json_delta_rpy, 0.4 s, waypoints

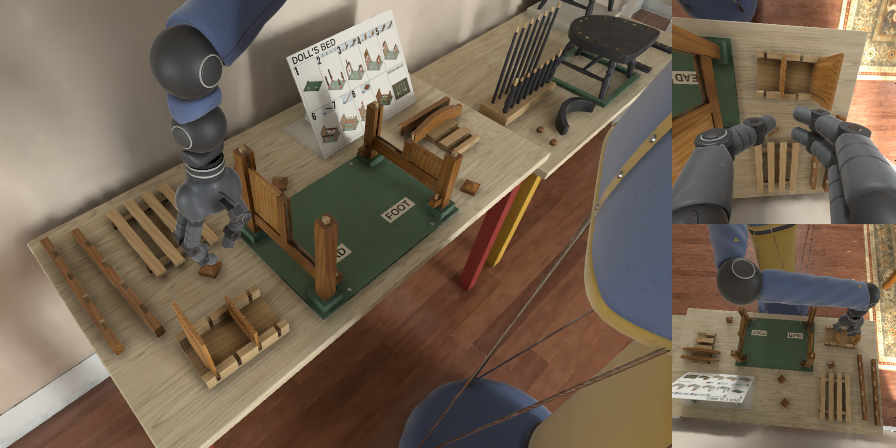R 719 145 1010, 4 8 -100, 40 91 9, 21, tips 0 -22 177, 15 21 178, -15 21 178. Base. Camera 316 529 1694, 26 -59 -77, -91 -42 2

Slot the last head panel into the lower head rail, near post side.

{"arm": {"position": {"x": 2.1, "y": 106.2, "z": -37.4}, "rotation": {"roll": 0.3, "pitch": -0.2, "yaw": -1.0}, "grip": 0.14, "thumb": {"thumb_x": 0.0, "thumb_y": -0.1, "thumb_z": 0.0}, "index": {"index_x": 0.0, "index_y": 0.9, "index_z": 0.0}, "middle": {"middle_x": 0.0, "middle_y": 0.1, "middle_z": -0.1}}}
